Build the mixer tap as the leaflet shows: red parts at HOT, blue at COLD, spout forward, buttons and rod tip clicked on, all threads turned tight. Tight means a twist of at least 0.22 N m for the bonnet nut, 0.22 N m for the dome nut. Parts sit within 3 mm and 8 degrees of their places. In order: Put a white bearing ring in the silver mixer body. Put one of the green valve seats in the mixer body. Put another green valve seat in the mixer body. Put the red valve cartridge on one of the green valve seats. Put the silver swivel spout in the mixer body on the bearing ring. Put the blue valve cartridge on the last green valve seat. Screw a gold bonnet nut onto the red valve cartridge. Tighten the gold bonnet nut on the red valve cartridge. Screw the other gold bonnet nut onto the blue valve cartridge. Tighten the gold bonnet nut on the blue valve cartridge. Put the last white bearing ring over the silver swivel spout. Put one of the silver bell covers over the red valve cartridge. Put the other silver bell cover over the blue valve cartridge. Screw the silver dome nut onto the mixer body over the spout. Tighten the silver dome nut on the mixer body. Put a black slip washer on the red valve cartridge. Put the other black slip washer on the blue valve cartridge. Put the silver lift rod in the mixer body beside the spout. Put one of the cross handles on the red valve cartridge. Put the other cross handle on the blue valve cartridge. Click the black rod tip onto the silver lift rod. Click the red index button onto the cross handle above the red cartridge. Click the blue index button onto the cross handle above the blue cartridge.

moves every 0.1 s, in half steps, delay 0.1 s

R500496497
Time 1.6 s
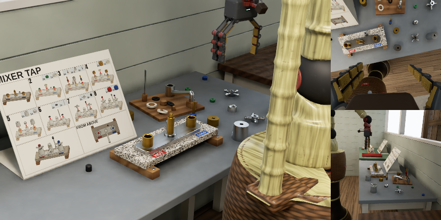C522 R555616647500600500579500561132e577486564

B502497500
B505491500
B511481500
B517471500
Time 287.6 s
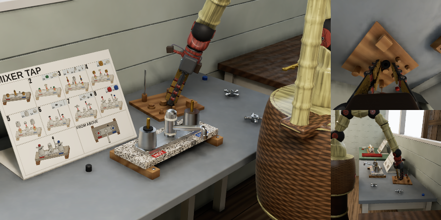C522 R510683725465594498491495401035e570532677

hold
R500500497498500501465
R500496497
hold
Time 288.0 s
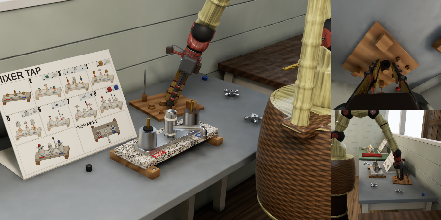C522 R510683724465594498491495401035e570532677

hold
hold
hold
hold
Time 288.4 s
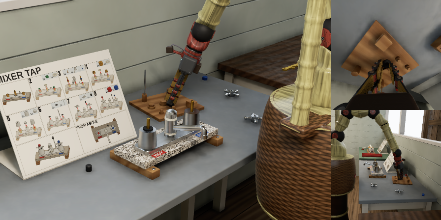C522 R510683724464593498491495401016e570532677

hold
hold
hold
hold
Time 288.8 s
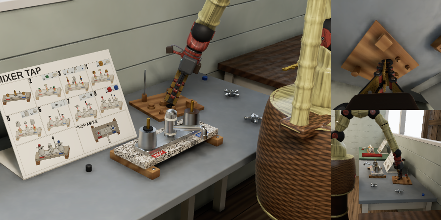C522 R510683724464593498491494401000e570532677

hold
R503480500500500500539
R503466500
R503466500500504494500
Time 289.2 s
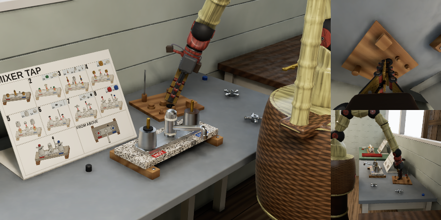C522 R510681724464593498491495401000e570531677

R506478498498510488500
R502486499496514483500
R502488499496516480500
R502490499497516479500
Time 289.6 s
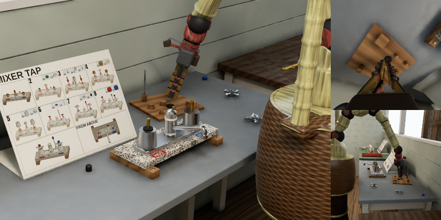C522 R510677724473596499483494402011e568526676

R503490497497516479500
R505490496497516479500
R503490497499516477500
R503490497500516479500
